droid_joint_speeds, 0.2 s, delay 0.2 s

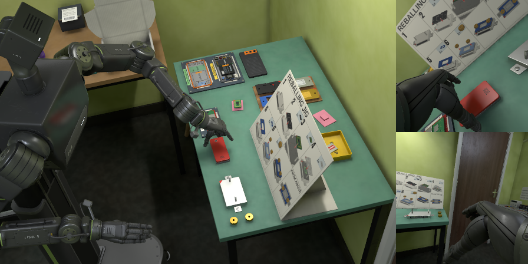R joints -52 18 -7 135 -22 -9 66, 303 -151 111, 52 50 -70, 85 -29 43, 81, tips 13 -10 103, 18 89 104, 3 90 105, -11 90 102, -24 88 86. L joints 33 53 -61 107 18 -70 79, 495 262 58, 0 -1 -100, -94 -35 1, 60, tips 13 11 103, 13 -88 104, 5 -36 62, -8 -34 56, -18 -33 50. Torso joints 803. Base. Camera 751 -913 1404, -18 66 -73, 98 16 -10

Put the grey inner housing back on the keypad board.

[0.00, 0.00, 0.00, 0.00, 0.00, 0.00, 0.00, 0.00, 0.000, 0.000, 0.000, 0.000, 0.000, 0.000, 0.000, 0.000, 0.000, 0.000, 0.000, 0.000, 0.000, 0.000, 0.000, -0.01, -0.01, 0.00, 0.00, -0.01, 0.00, 0.01, 0.25, 0.000, 0.000, 0.000, 0.000, 0.000, 0.000, 0.000, 0.000, 0.000, 0.000, 0.000, 0.000, 0.000, 0.000, 0.000, 0.000, 0.000, 0.000, 0.00]
